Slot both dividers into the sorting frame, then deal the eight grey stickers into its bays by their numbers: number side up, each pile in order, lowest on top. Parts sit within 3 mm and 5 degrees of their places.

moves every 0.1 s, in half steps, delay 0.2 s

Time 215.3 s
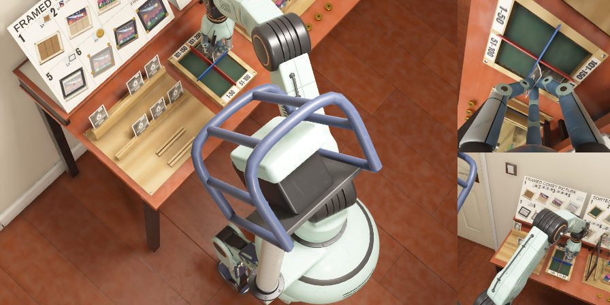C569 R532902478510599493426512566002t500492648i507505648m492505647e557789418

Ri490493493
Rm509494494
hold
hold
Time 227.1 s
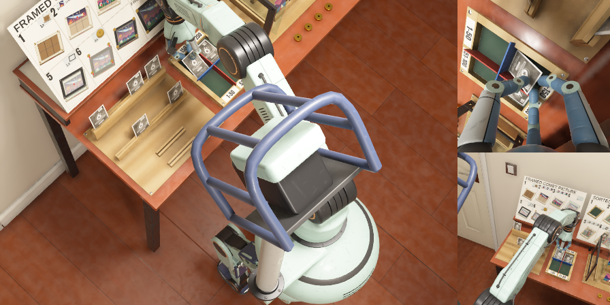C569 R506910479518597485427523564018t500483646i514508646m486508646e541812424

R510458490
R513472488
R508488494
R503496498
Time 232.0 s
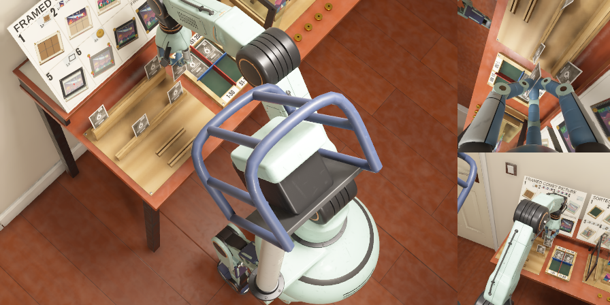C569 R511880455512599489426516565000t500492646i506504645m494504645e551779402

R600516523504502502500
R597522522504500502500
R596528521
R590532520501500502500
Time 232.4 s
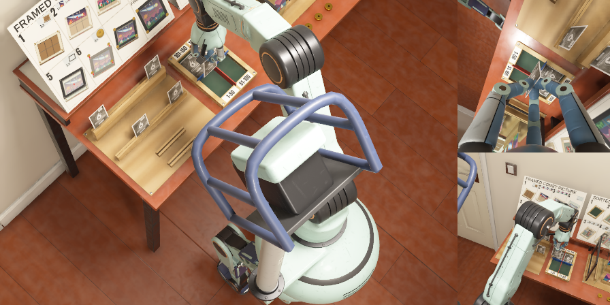C569 R530883459509599491426513566000t500492646i506504645m494504645e561774401

R578538517502500503500
R560542513
R533548508
R512552503502500499500
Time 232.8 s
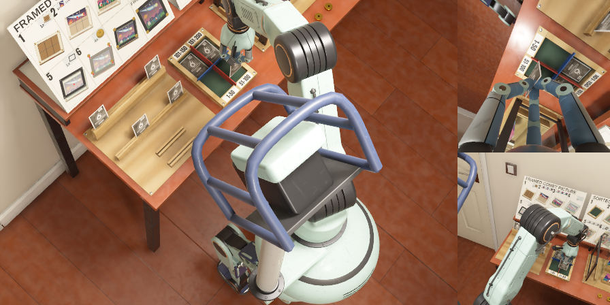C569 R547891463507599492425511566000t500492646i506504645m494504645e566774405

R503546500
R502534499
R500518500
hold
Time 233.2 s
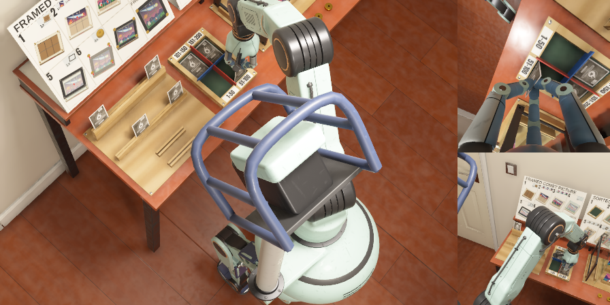C569 R549900463508599492425511566000t500492646i506504645m494504645e565778409

R500500500
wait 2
R500502500502500499500
R499502498
R499502498502500499500
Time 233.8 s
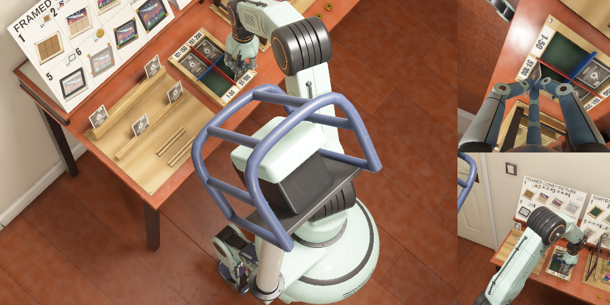C569 R549901463508599493425510566000t500492646i506504645m494504645e565778409

R500504500t500506497i493496496m507496496
Rt500502499i498498499m502498499
Rt500499500i501501500m499500500
Rt500497500i503502500m497502500
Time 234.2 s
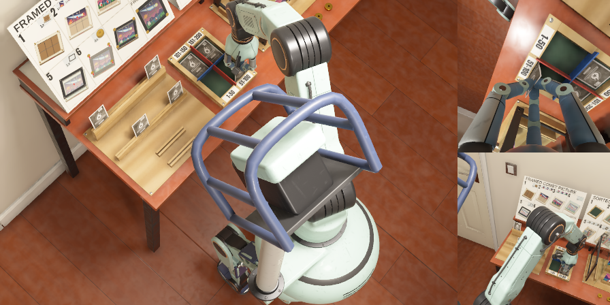C569 R549902463508599494426510566000t500492646i506504646m494504646e565778410

Rt500495500i504502500m496502500
Rt500493500i506503500m494503500
Rm495502501
Ri504502501m496502501
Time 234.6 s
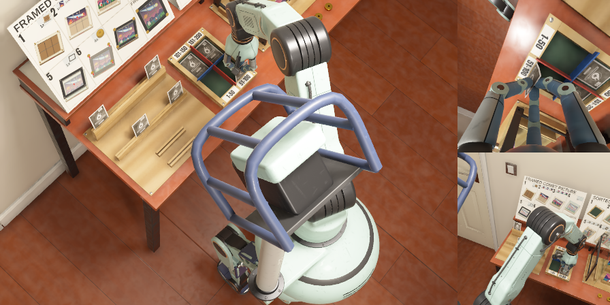C569 R549902463508599494426510566010t500486646i510507646m490507646e565778410

hold
hold
R485504514490500487500m499500500
R469508526479500476500
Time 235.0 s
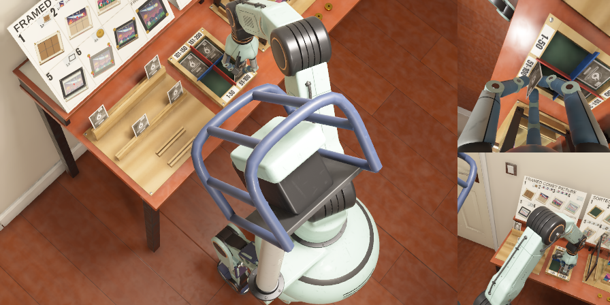C569 R549902463508599494425510566017t500483646i514509647m486508647e565778410

R464512529479500476500
R469516528484500482500
R472524526490500490500
R466528528499500498500
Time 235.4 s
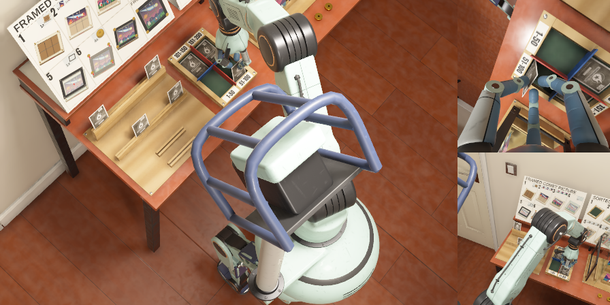C569 R543904468523596482428529563018t500483646i514509647m486508646e557791419

R453520540511500512500
R446504548518500521500
R467478530515500516500
R494456505
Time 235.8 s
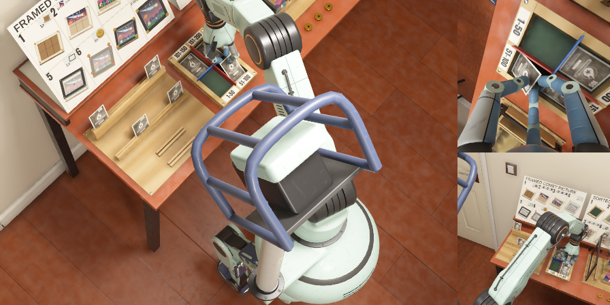C569 R535908475520596483428526564018t500483646i514509647m486508646e553797423

R510458490
R514470489
R510486493
hold
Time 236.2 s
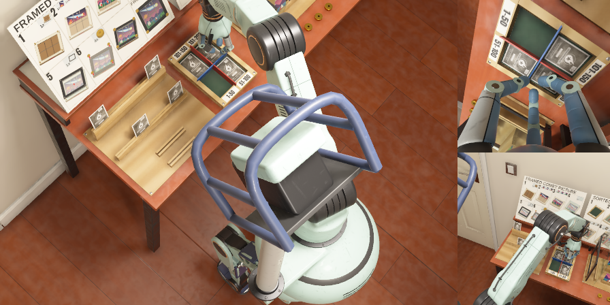C569 R533901477515598488427520565018t500483646i514509647m486508646e556791419

hold
R485490486
R470478473
R454472455
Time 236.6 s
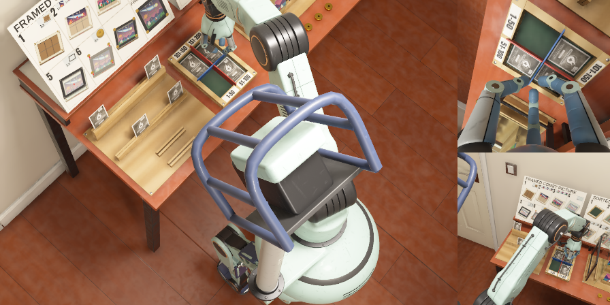C569 R533899475515598488427520565018t500483646i514509647m486508646e556790418

R442472446497498500500
R434476439
R433484438497500500500
R432490436
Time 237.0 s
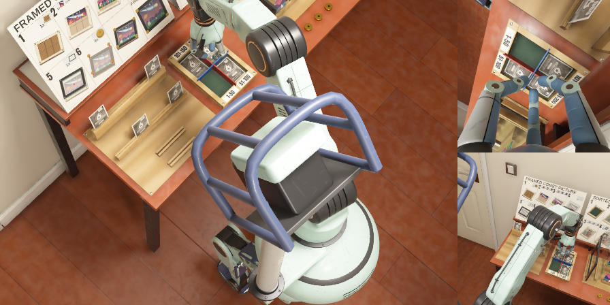C569 R523894466516598488426520564018t500483646i514509647m486508646e552786411

R432498439497500500500
R436504441496500498500
R442506446
R457506460
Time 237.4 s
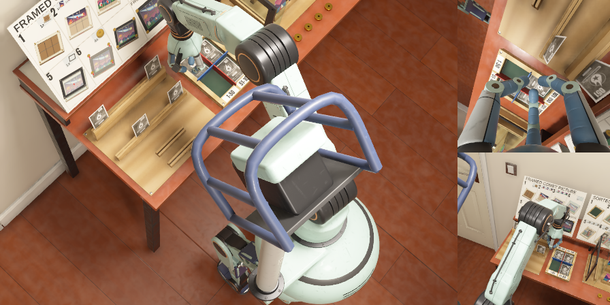C569 R508892452517598486426522564018t500483646i514509647m486508646e545785405

R474504475
R487502490
hold
hold
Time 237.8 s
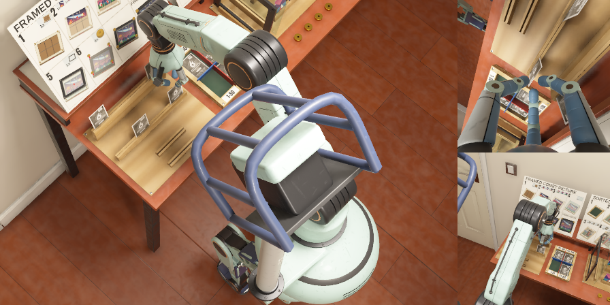C569 R500893444517597485426522564018t500483646i514509647m486508646e542786403

hold
R503518498
R506534495t500504500i496497500m504498500
R506536495
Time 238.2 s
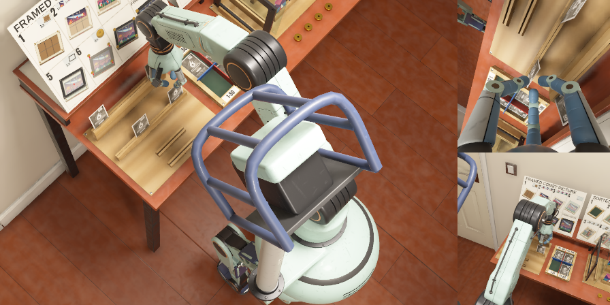C569 R500896444517597485426522564017t500483646i514509647m486508646e542786404

R508530497t500504500i496497500m504498500
R504518499t500504500i495497500m504497500
Rt500504500i495497500m504497500
Rt500504500i495497500m505497500
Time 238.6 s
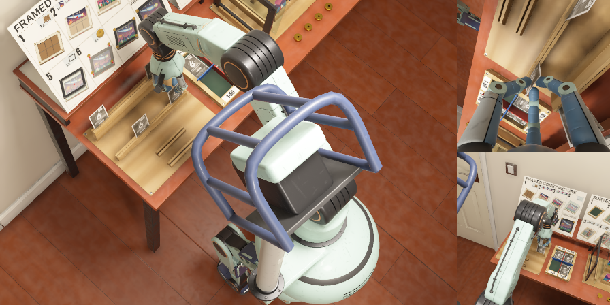C569 R501901444517597485426523564006t500489646i509505647m490505647e541788405

Rt500501500i495497500m505497500
Rt500502499i497498498m503499498
R500496500t500505497i493496495m507496495
R497480502t500509495i489494492m510494492
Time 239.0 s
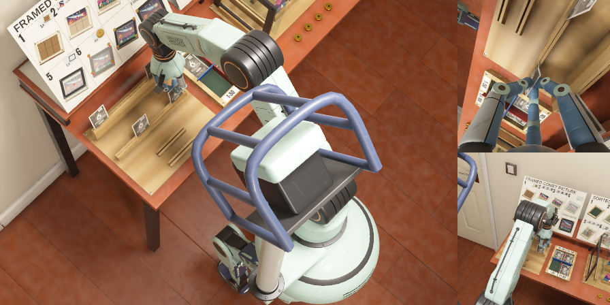C569 R501901444517597485426522564001t500489647i506503648m493504648e541788405

R492462506i489494492m511494493
R492460506t500508496i489494493
R495470504
R497484502
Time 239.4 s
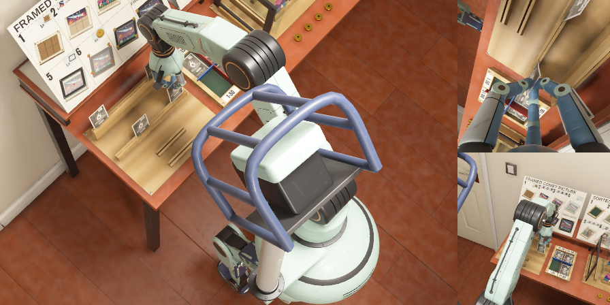C569 R500895445517597485426522564000t500491646i505503646m494503646e542786404

hold
hold
hold
R526496511501500502500
R556492521502502503500
